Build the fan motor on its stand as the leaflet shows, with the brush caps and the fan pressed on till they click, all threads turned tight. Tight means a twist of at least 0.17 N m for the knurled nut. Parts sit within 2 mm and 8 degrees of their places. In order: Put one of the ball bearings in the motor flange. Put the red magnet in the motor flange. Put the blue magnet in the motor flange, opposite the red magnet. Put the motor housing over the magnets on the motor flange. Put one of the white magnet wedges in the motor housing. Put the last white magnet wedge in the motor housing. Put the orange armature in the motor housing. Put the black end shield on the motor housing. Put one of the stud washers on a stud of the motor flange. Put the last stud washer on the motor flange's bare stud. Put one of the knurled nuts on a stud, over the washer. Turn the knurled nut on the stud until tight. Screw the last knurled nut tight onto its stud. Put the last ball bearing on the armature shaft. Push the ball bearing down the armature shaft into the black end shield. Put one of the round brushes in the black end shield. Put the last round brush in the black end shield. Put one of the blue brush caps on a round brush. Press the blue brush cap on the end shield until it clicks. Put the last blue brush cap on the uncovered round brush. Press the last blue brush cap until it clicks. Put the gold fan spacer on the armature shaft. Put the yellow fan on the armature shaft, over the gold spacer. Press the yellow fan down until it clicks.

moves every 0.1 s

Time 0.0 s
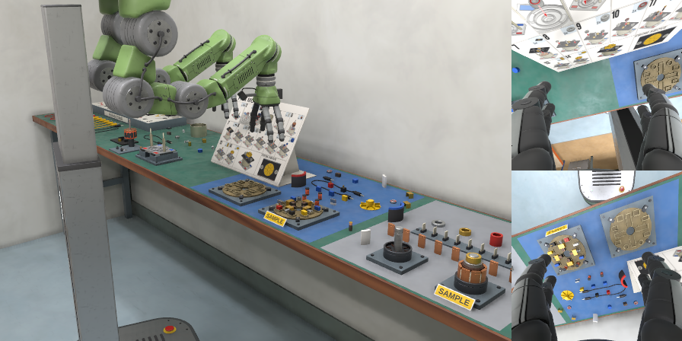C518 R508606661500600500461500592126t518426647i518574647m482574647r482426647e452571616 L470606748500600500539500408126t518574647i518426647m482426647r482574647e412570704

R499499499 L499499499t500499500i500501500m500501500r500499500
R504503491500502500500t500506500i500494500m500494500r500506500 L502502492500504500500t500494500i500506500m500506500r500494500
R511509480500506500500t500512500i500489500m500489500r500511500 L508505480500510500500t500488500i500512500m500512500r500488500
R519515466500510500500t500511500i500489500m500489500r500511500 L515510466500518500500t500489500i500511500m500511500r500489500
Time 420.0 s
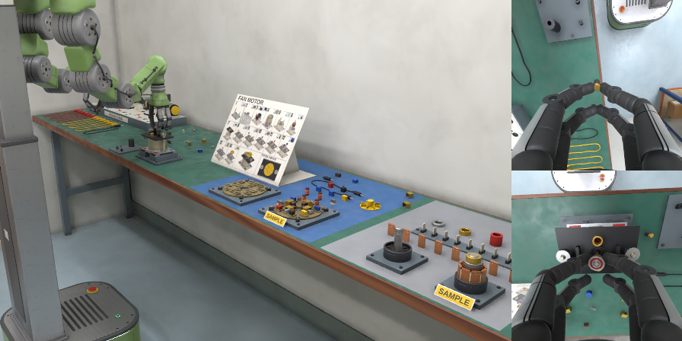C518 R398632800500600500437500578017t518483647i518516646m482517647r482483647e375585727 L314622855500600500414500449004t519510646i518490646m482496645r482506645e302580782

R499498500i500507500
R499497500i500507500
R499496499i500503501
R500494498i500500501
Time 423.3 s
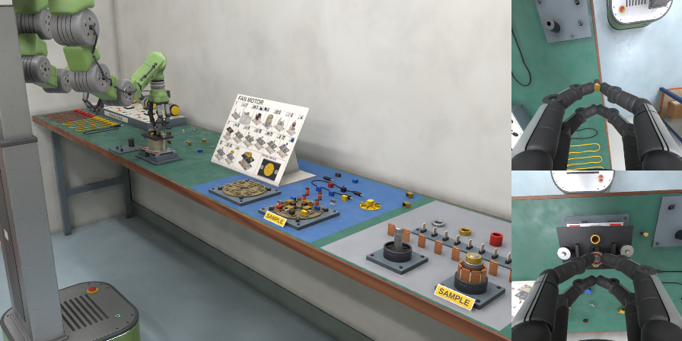C518 R397628800499600501437499578007t519490644i518513644m482505643r482492644e376584729 L314621854500600500414500449004t519510646i518490646m482496645r482506645e302580782

R501521495r500501499
Rt500503500i500494499m500500499
Rt500502501i500495500m500501500r500500499
hold
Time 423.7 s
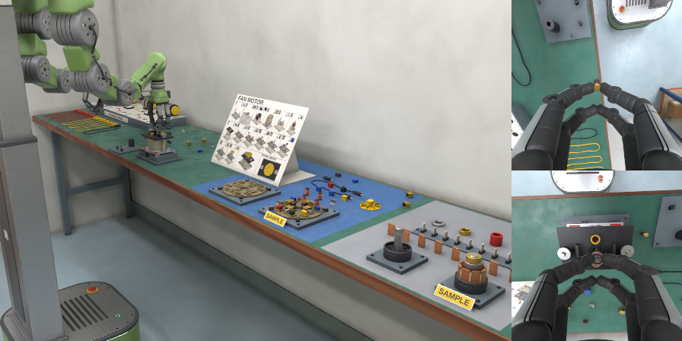C518 R397629800499600501437499578008t519491644i518514644m482506643r482492643e376584729 L314621854501600500414500449004t519510646i518490646m482496645r482506645e302580782

hold
R501522495i500495500r500499501
R502523494t500501501i500496500m500501500
R502524493i500496501m500501501r500498501
R502525494t499500502i500497501m500502501
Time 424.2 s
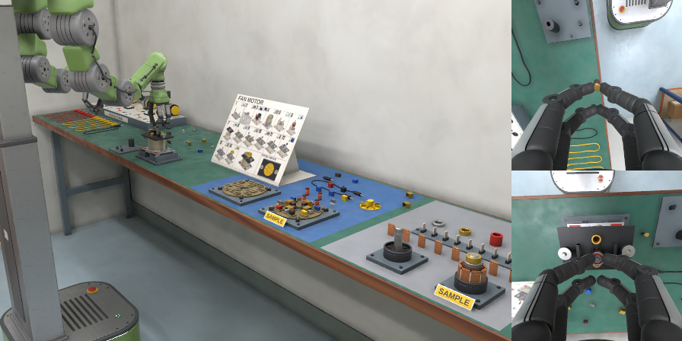C518 R398629800499600501437499578008t519491643i518515644m482508644r482490644e376584729 L314621854501600500414500449004t519510646i518490646m482496645r482506645e302580782

R501525495
R500526496
R499523497t500499502
R500523497
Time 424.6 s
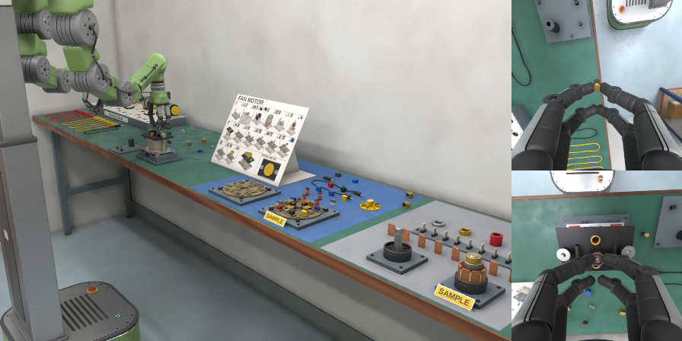C518 R397630800499600501437499578008t518491643i518515644m482508644r482489644e376584729 L314621854501600500414500449004t519510646i518490646m482496645r482506645e302580782

R501523496
R501523495
R501523494
hold
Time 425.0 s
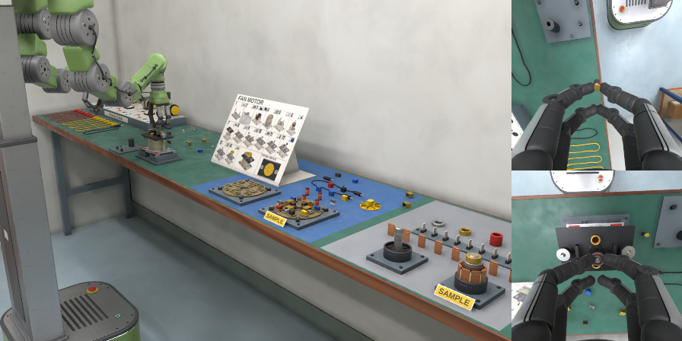C518 R398630800499600501437499578008t518491643i518515644m482508645r482489644e376584729 L314621854501600500414500449004t519510646i518490646m482496645r482506645e302580782

hold
hold
R501519495t500501501i500494500m500497499r500502499
R501516496
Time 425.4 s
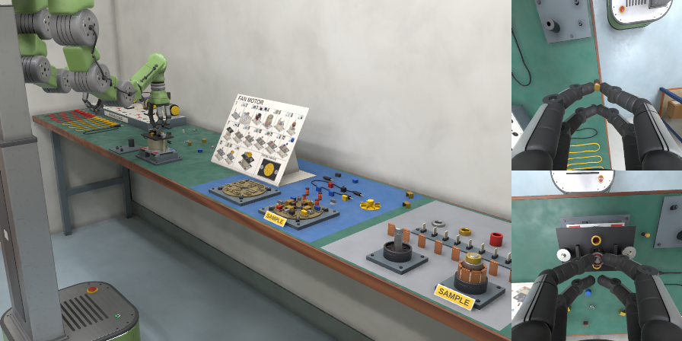C518 R398630800499600500437499578008t518491643i518515644m482507644r482490644e376584729 L314621854500600500414500449004t519510646i518490646m482496645r482506645e302580782

R501512497m500498499
R500509497t500502501r500501500
R500506497
R500504498
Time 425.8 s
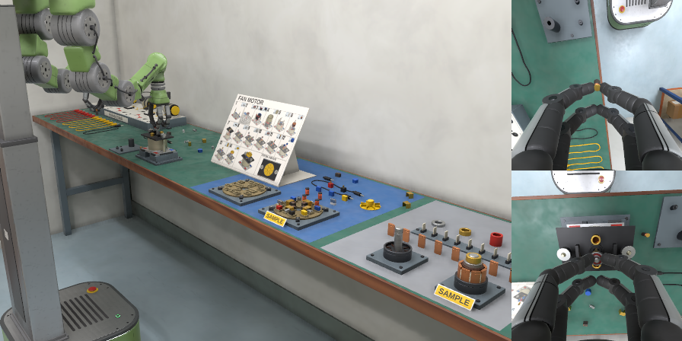C518 R398630800499600500437499578007t519490645i518513644m482506644r482491644e376584729 L314622855500600500414500449004t519510646i518490646m482496645r482506645e302580782

R500504498t500503499i500493499m500498499r500502499
R500503497t500504499i500492498m500497499r500504499
R500503497t500506498i500491497m500496498r500505498
Ri500490497m500495498r500505498
Rt500508497i500489496m500494497r500506497
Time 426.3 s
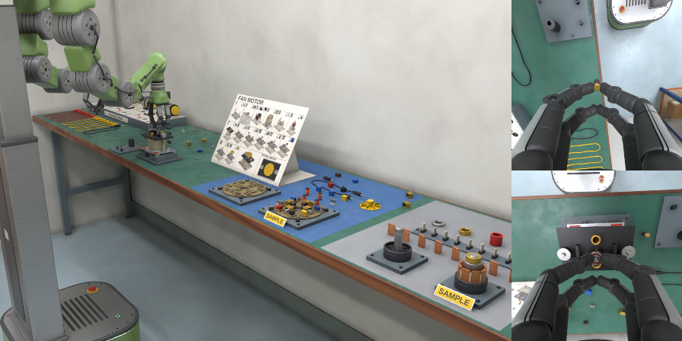C518 R398629800499600500437500578007t519490645i518512645m482505643r482493643e375584728 L314621855500600500414500449004t519510646i518490646m482496645r482506645e302580782

Ri500488496m500493497r500507497
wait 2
R501505497i500489496m500494498r500505498
R501506497t500507497i500490496m500495498
R501508496i500491496m500496498r500504498
R501510496i500492497
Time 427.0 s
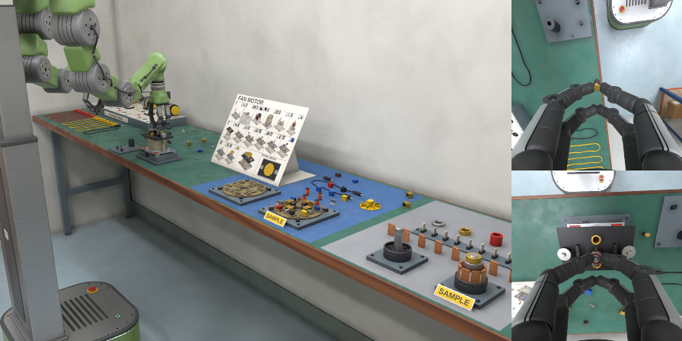C518 R398629800499600500437499578007t519490645i518513644m482505643r482493643e376584728 L314621855500600500414500449004t519510646i518490646m482496645r482506645e302580782

R501512496t500506498m500497499r500503499
R501513496
R501515496
R501516495i500491498
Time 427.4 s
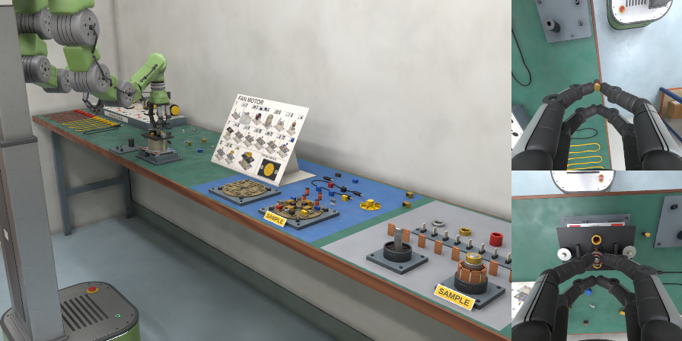C518 R398630800499600501437499578007t519490645i518514644m482505644r482492644e376584728 L314621855500600500414500449004t519510646i518490646m482496645r482506645e302580782

Rt500504499r500503499
Ri500491498
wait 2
R501517495t500503499i500493499m500499499r500502499
R502519495t500503500r500501500
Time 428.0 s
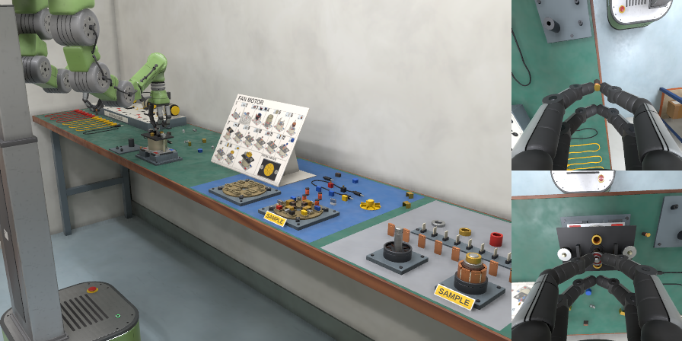C518 R398630800499600501437499578007t519490644i518514644m482505644r482492644e376585728 L314621855500600500414500449004t519510646i518490646m482496645r482506645e302580782

R501521495t500502500i500495500m500501500r500499500
R501522495
R501523495i500495500
R502523495t500501501
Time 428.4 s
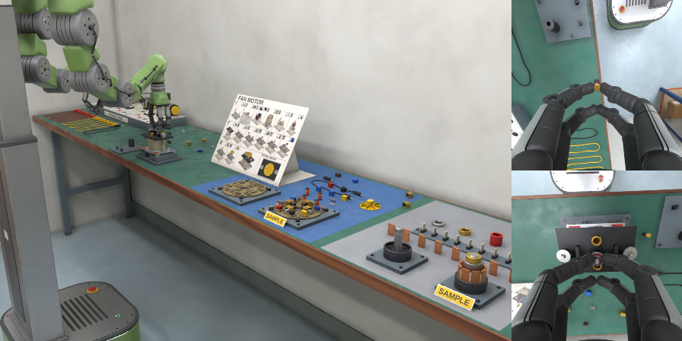C518 R398631800499600501437499578008t519490644i518514644m482506644r482491644e376585728 L314621854501600500414500449004t519510646i518490646m482496645r482506645e302580782

R502522495i500496500m500501500
R501522495r500499500
R501523495
R501524495
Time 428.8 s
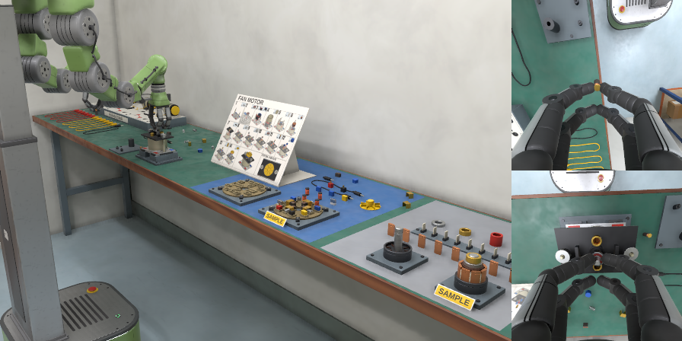C518 R398632800499600501437499578008t519491643i518515643m482507644r482491644e376585728 L314621854501600500414500449004t519510646i518490646m482496645r482506645e302580782

R502525495
R501524496
R501523496
R501522495
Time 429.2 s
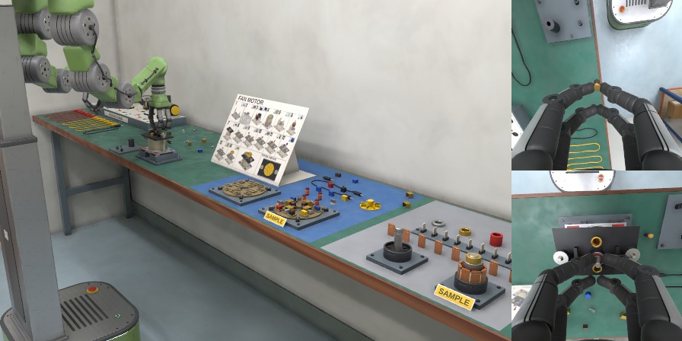C518 R398633800498600501437499578008t519491643i518515643m482507644r482490644e376586728 L314621854501600500414500449004t519510646i518490646m482496645r482506645e302580782

hold
hold
hold
R502520495
